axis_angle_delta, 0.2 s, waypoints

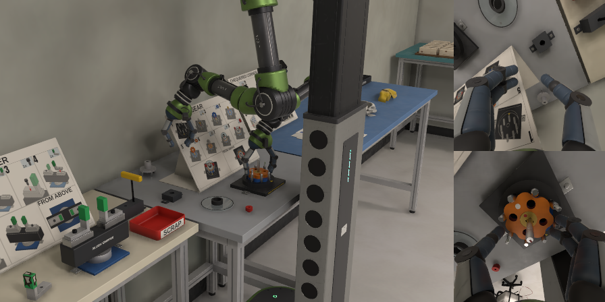R 154 18 68, 1 -1 -100, -52 -86 0, 78, tips 0 -50 145, 12 49 147, -12 41 147. L 356 224 193, 0 0 -100, 65 76 0, 36, tips 0 27 145, 12 -26 146, -12 -26 147. Base. Camera -832 1705 856, 52 -78 -35, -83 -56 0

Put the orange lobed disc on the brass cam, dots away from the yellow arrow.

right position: 0.1 -0.2 5.6; rotation: 0.42 0.15 -0.90 0.2; gripper: 7.8; thumb: 0.0 0.0 0.0; index: 0.0 -0.1 0.0; middle: 0.0 0.2 0.0
left position: 4.6 4.1 0.9; rotation: -0.13 -0.42 0.90 0.2; gripper: 3.6; thumb: 0.0 0.1 0.0; index: 0.0 0.0 0.0; middle: 0.0 0.0 0.0
base: 0.1 0.0 0.0
